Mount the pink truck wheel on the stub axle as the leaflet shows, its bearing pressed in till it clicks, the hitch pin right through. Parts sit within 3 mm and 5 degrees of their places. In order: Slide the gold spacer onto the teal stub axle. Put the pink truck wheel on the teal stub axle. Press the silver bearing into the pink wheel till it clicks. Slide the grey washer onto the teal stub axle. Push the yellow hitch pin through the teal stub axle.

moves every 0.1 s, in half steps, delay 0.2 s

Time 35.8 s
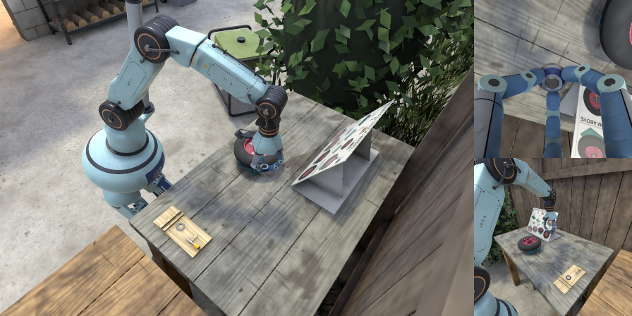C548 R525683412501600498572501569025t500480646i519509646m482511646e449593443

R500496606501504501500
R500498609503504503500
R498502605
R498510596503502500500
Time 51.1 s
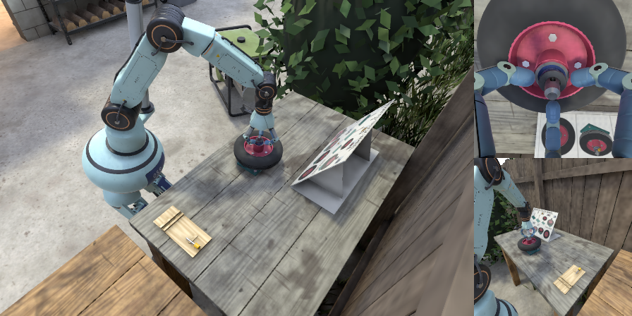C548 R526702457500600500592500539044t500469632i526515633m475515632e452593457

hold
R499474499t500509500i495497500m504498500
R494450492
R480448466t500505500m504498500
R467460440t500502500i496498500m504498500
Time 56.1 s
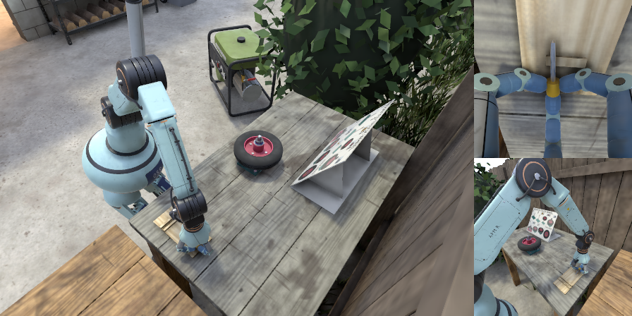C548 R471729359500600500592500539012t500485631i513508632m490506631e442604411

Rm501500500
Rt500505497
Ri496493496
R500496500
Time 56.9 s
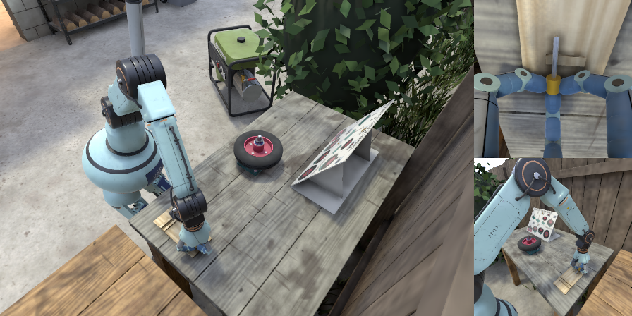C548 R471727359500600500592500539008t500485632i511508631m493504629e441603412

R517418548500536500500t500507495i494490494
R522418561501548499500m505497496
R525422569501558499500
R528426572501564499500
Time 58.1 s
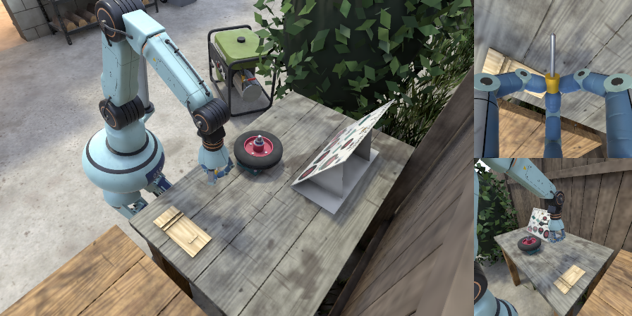C548 R486684399500600499573499431007t500485631i512507632m495503628e426581448

R535466590503576497500
R533470589501574499500
R533476589503574500500
R535482590504576499500i493491494m502499498
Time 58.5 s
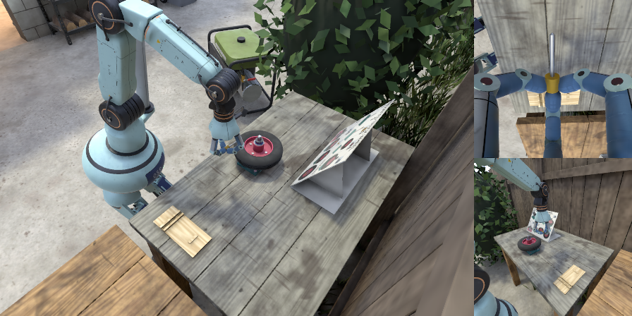C548 R493675419500600499523499403007t500485631i512507632m495503628e421579454

R533490589503576500500
R532496590501576499500
R533508589501576499500
R533520592504576499500
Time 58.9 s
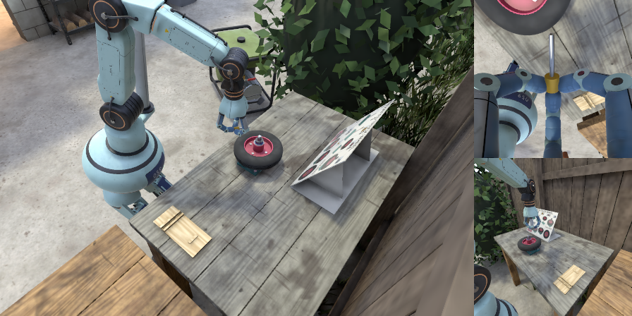C548 R500671438499600499467499406007t500485631i512506632m495503628e421579456

R532540585504572499500
R529558579501568499500
R523576562501550499500
R516588547501530499500
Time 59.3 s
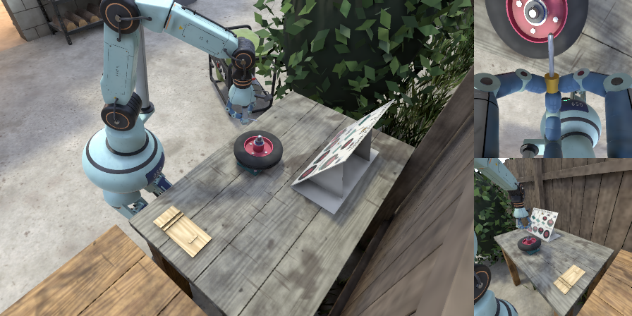C548 R507675458500600500422500438006t500486631i512506632m495503628e427580458

R510584527501514499500
R504572513
R503552506501502499500
R501530501
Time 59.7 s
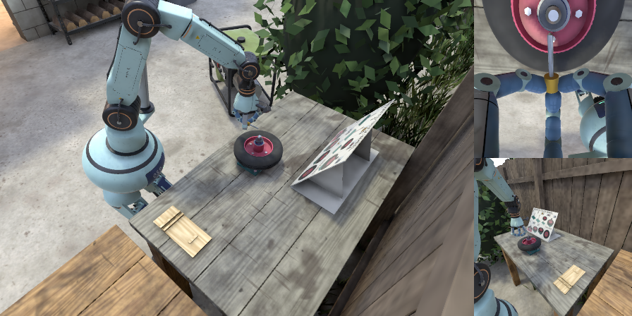C548 R511692468500600499408499460006t500486631i512506632m495503628e438584460

R500514500
hold
hold
hold
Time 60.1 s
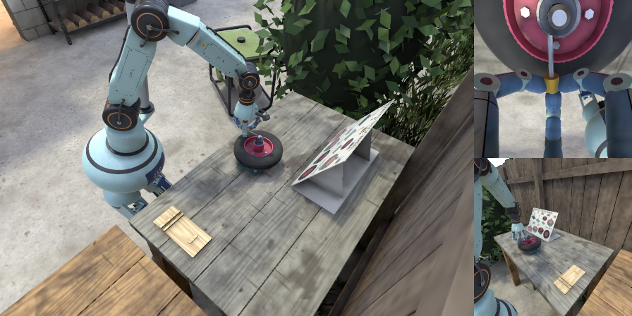C548 R511700469500600500408500461007t500485631i512506632m495503628e442586461

R499504499500510500500
R499510499500518500500i492491493m501498499
R500510497500512500500
R503506497
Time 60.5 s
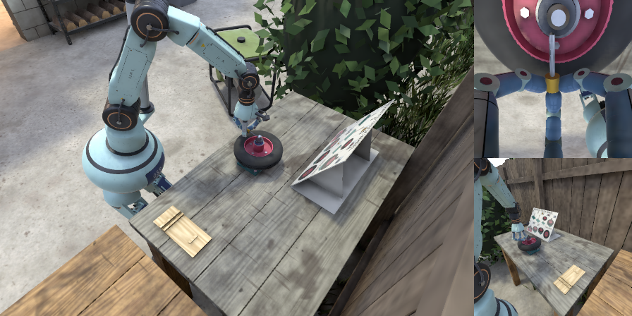C548 R511701469500600500407500464007t500485631i512507632m495503628e442586461

R504502496
R506500494
R507500493
R510500493
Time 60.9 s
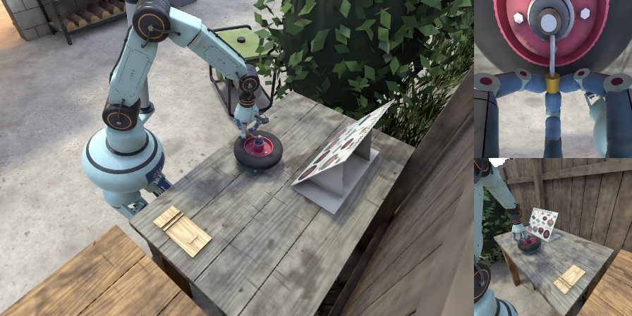C548 R512702468500600500405500469007t500485631i512507632m495503628e443587460

hold
hold
R499500499
hold
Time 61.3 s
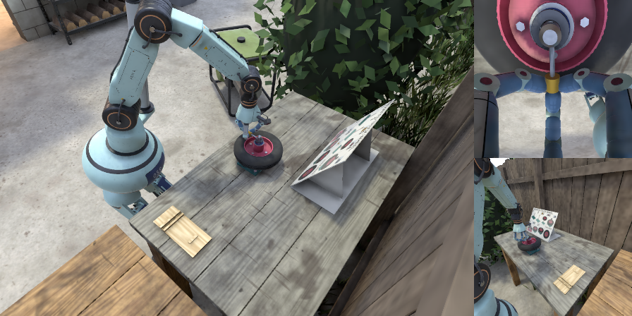C548 R513702467500600500405500469007t500485631i512507632m495503628e444588460

R501500499
R506500494
R511500491
R514500489i492490492m500498499
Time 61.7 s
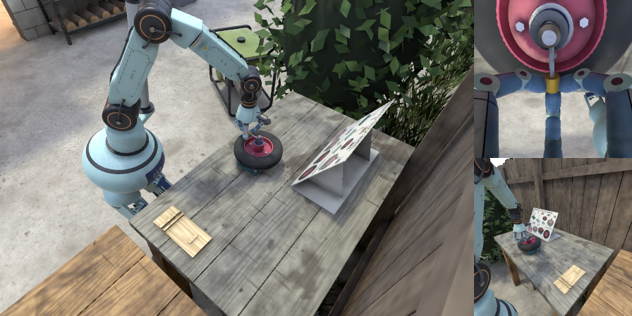C548 R513702467500600500405500469007t500485631i512507632m495503628e444588460

R515500487
R514500489
R511500489
R507500493
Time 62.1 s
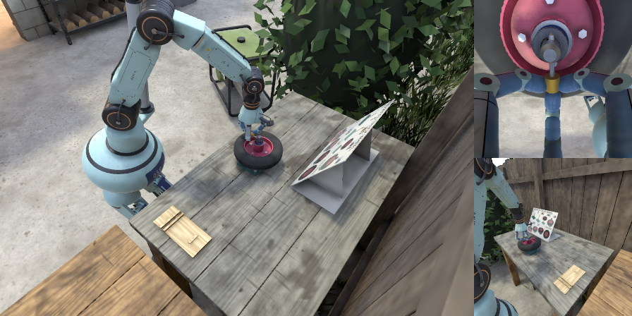C548 R516702465500600500405500469007t500485631i512507632m495502628e446589459

R504500496
hold
Rm501500500
hold
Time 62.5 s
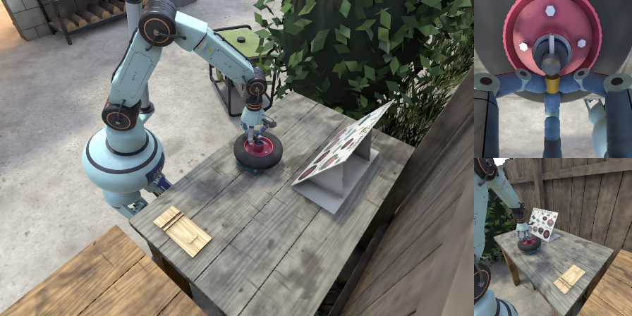C548 R518702463500600500405500469007t500485631i512507632m494502628e447589459

hold
Rt500504498i496495496
Rt500499500i499500500m500499500
Rt500498500i502501500m498501500
Rt500496500i503502500m496502500
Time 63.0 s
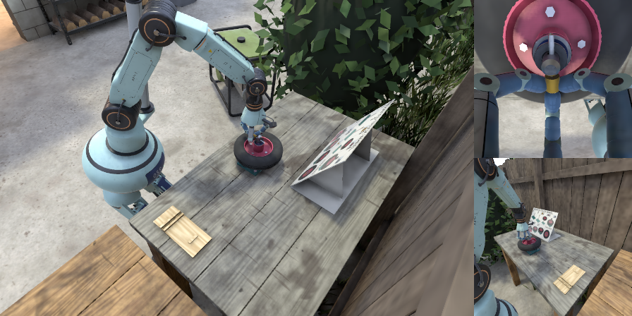C548 R518702463500600500405500469008t500485632i513507632m495503628e447589459

Rt500495500i505502500m491505502
Rt500495500i504502500m491506503
Rt500499500m493505503
Rm496503502
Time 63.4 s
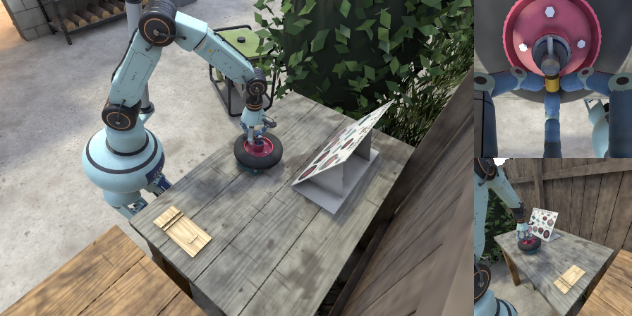C548 R518702463500600500405500469019t500479632i517509632m489506630e447589459

hold
Rt500501501m498501501
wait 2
R500482500
R500460500t500494500i505503500m495503500
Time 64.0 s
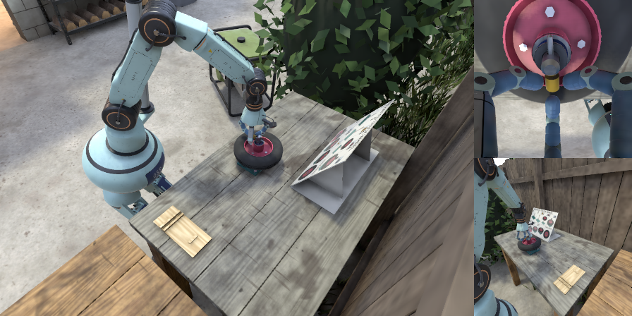C548 R518702463500600500405500469025t500480633i518510633m483510632e447589459

R500438500t500487503i515509508m485509508
R496426504t500484508i517510511m483510511
R483422514t500485510
R472424526
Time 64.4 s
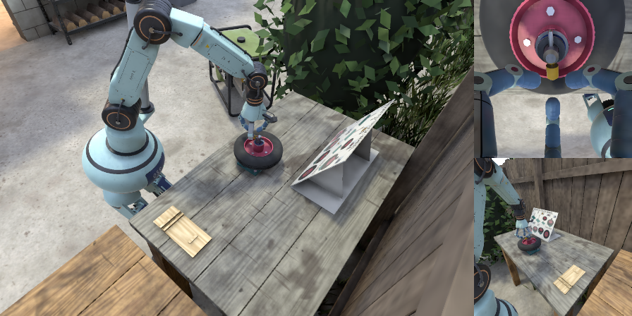C548 R518694463500600500405500469038t500473634i524513635m477513635e443587459

R461432534i501501501
R457440536t500498501
R465450530t500500499
R476462521
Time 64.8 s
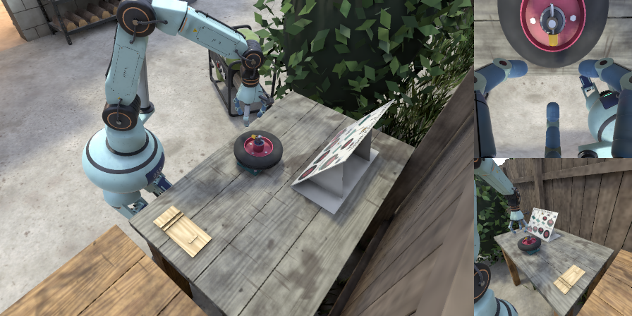C548 R512678468501600500405501469066t500459644i536521643m465520643e432582460

R489478511
hold
hold
hold
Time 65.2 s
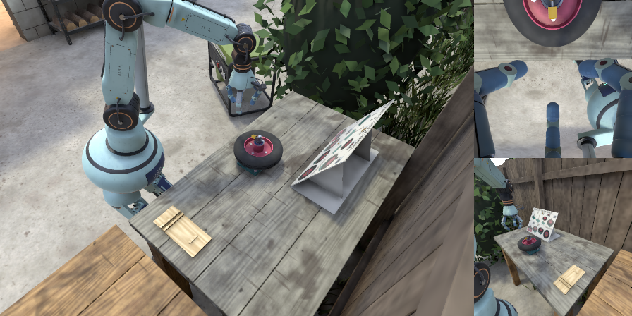C548 R506670473501600500405500469066t500459643i536521644m465520643e425580460

hold
hold
hold
hold
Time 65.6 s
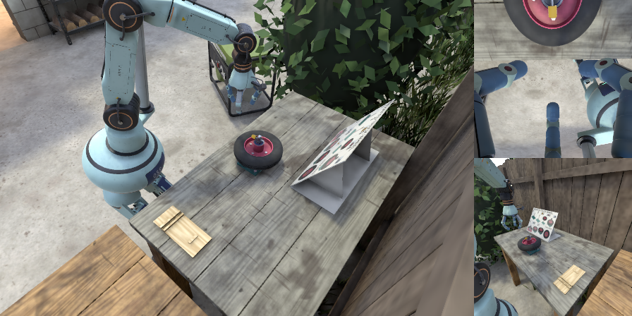C548 R507670473500600500405500469066t500459643i536521644m465520643e425580460

hold
hold
hold
hold
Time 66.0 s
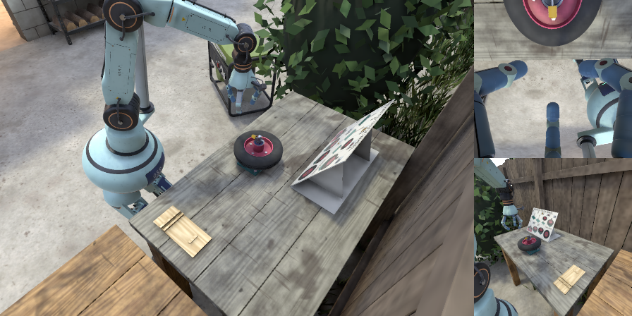C548 R507670473500600500405500469066t500459643i536521644m465520643e425580460

hold
hold
hold
hold
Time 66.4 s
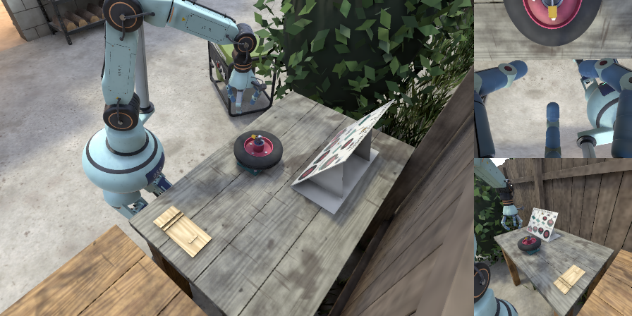C548 R507670473500600500405500469066t500459643i536521644m465520643e425580460

done
